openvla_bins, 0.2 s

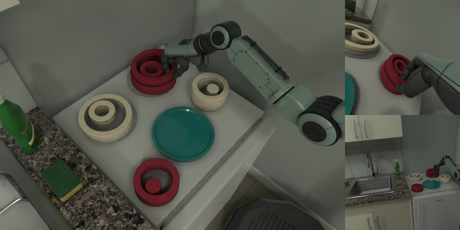R -1 -154 953, -15 51 84, -86 -49 15, 3, tips 20 41 148, 21 73 150, 8 52 81, -14 49 72. Base. Camera 1614, 3 -58 -81

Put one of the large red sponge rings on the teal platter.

131 120 110 134 118 133 0 128 128 128 128 128 128 128 128 126 128 129 126 128 128 128
